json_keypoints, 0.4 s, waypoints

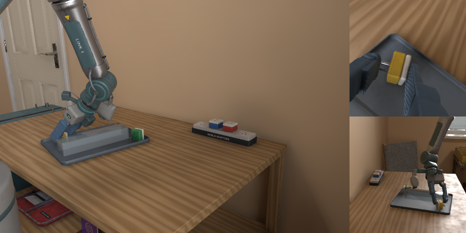R 470 66 816, 3 71 -71, 100 -4 1, 39. Base. Camera -248 -686 1152, 87 41 -28, 43 -90 -2
{"arm": {"points": [465.8, -18.3, 900.8, 440.2, 67.6, 815.7, 499.1, 65.2, 816.1]}, "base": [0.0, 0.0, 0.000]}

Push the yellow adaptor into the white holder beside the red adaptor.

{"arm": {"points": [465.0, -18.6, 900.5, 458.9, 66.5, 815.6, 478.8, 65.7, 815.6]}, "base": [0.1, 0.0, 0.000]}
